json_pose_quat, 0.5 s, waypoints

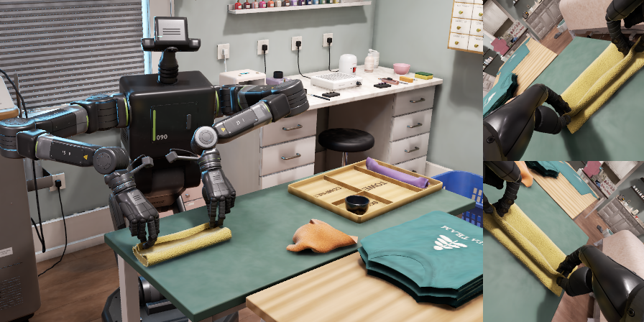R 575 -220 37, 0 0 -100, 91 42 0, 2, tips 15 39 124, 23 56 126, 6 55 125, -10 41 58, -22 40 53. L 529 -20 37, 0 0 -100, -100 -2 0, 0, tips 16 -39 124, 25 -55 126, 6 -54 126, -10 -42 58, -22 -42 52. Base. Camera 1891 -526 738, -86 37 -34, 39 92 1
{"right": {"position": [0.575, -0.220, 0.037], "rotation": [0.000, 0.537, 0.844, 0.000], "gripper": 0.002, "thumb": [0.015, 0.039, 0.124], "index": [0.023, 0.056, 0.126], "middle": [0.006, 0.055, 0.125], "ring": [-0.010, 0.041, 0.058], "little": [-0.022, 0.040, 0.053]}, "left": {"position": [0.529, -0.020, 0.037], "rotation": [0.002, -0.714, 0.700, 0.001], "gripper": 0.000, "thumb": [0.016, -0.039, 0.124], "index": [0.025, -0.055, 0.126], "middle": [0.006, -0.054, 0.126], "ring": [-0.010, -0.042, 0.058], "little": [-0.022, -0.042, 0.052]}, "base": [0.000, 0.000, 0.000]}

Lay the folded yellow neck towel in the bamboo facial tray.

{"right": {"position": [0.570, -0.221, 0.037], "gripper": 0.056, "thumb": [0.015, 0.011, 0.125], "index": [0.023, 0.082, 0.126], "middle": [0.006, 0.083, 0.126], "ring": [-0.010, 0.040, 0.066], "little": [-0.021, 0.039, 0.059]}, "left": {"position": [0.524, -0.021, 0.037], "gripper": 0.056, "thumb": [0.015, -0.011, 0.125], "index": [0.024, -0.081, 0.125], "middle": [0.007, -0.082, 0.125], "ring": [-0.010, -0.041, 0.064], "little": [-0.021, -0.039, 0.060]}}
